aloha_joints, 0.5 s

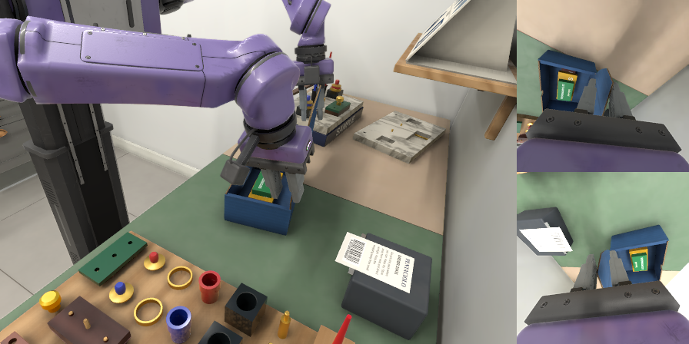R joints 92 37 83 80 -59 -77 -29, 620 -124 156, 17 31 -93, -98 -1 -19, 26. L joints 116 40 58 99 -61 -72 4, 565 167 169, 22 -8 -97, 92 35 18, 26. Torso joints 807. Base. Camera 736 -518 466, -33 76 -57, 89 44 8
[2.022, 0.701, 1.007, 1.730, -1.056, -1.263, 0.075, 0.28, 1.612, 0.641, 1.452, 1.402, -1.027, -1.342, -0.512, 0.28, 0.807, 0.000, 0.000, 0.000]

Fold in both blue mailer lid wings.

[2.030, 0.731, 1.006, 1.807, -1.099, -1.255, 0.133, 0.00, 1.620, 0.691, 1.434, 1.493, -1.054, -1.316, -0.477, 0.00, 0.806, 0.000, 0.000, 0.000]
